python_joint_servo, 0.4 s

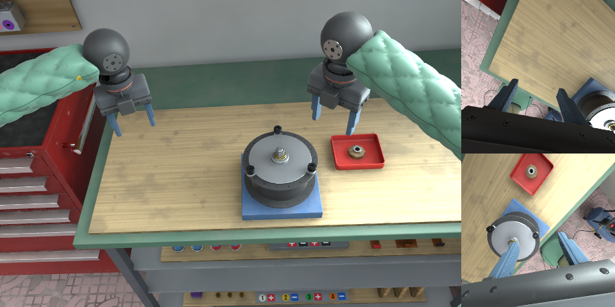R joints 136 66 -109 106 114 -107 85, 643 -441 279, -1 0 -100, -70 -72 0, 70. L joints 120 26 -97 94 -63 94 -99, 740 -4 249, 0 0 -100, 23 -97 0, 70. Torso joints 468. Camera 57 -214 930, 64 0 -77, -10 -99 -8
right.servo_j([2.375, 1.149, -1.902, 1.855, 1.991, -1.873, 1.485])
right.gripper.move(0.070)
left.servo_j([2.092, 0.453, -1.686, 1.636, -1.103, 1.649, -1.733])
left.gripper.move(0.070)
torso.move(0.468)

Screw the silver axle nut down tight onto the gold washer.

finish()
